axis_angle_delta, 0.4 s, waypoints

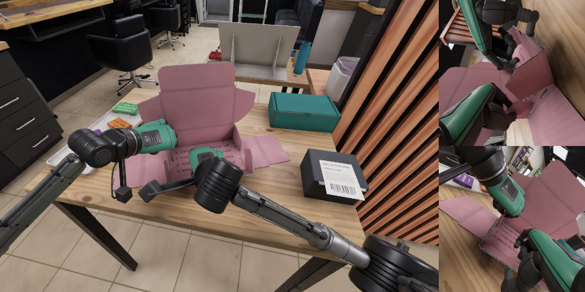R 462 2 34, 21 2 -98, 97 11 21, 29, tips 16 17 107, 16 77 108, 6 43 74, -10 40 66, -21 39 59. L 577 90 49, 69 2 -72, -19 97 -15, 0, tips 12 -43 123, 16 -54 125, 6 -45 63, -10 -43 56, -22 -42 51. Base. Head -6 34. Camera 162 -9 433, 71 -9 -69, -10 -99 2

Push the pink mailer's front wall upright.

right position: 3.2 0.4 1.7; rotation: 0.81 0.59 -0.06 0.1; gripper: 2.9; thumb: 0.0 0.0 0.0; index: 0.0 0.0 0.0; middle: 0.0 0.0 0.0; ring: 0.0 0.0 0.0; little: 0.0 0.0 0.0
left position: 0.1 0.1 -1.6; rotation: 0.32 0.95 0.03 2.0; thumb: 0.7 -3.0 -1.6; index: 0.7 3.2 -1.8; middle: 0.0 0.0 0.0; ring: 0.0 0.0 0.0; little: 0.1 0.1 0.1
base: 0.0 0.0 0.0
